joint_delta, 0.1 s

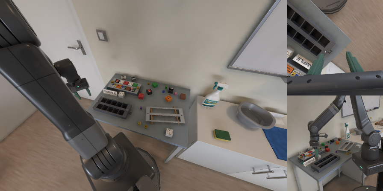R joints 2 31 96 1 53 11, 492 -79 192, -1 1 -100, 24 97 1, 55. Torso joints 480. Base. Head -43 50. Camera -112 -53 737, 47 -44 -76, -69 -73 0

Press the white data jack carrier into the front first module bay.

R557541464496491473500 B500500500
